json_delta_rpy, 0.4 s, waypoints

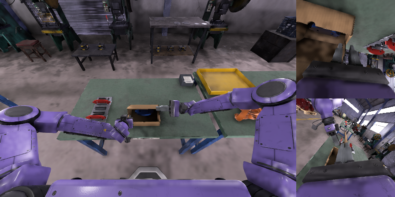R 465 -59 212, -1 100 0, 73 1 68, 2. L 453 137 118, 74 1 -67, -5 100 -4, 23. Base. Head 0 50. Camera 126 0 708, 64 0 -77, 0 -100 0

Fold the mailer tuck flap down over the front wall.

{"right": {"position": {"x": -0.4, "y": 0.0, "z": -2.2}, "rotation": {"roll": 0.0, "pitch": -1.2, "yaw": 0.1}, "grip": 0.00}, "left": {"position": {"x": -10.9, "y": 45.7, "z": 7.6}, "rotation": {"roll": 6.0, "pitch": 15.1, "yaw": -9.2}, "grip": 0.35}, "base": {"forward": -0.2, "left": 0.0, "turn_left": 0.0}, "head": {"pan": 0.1, "tilt": 0.0}}
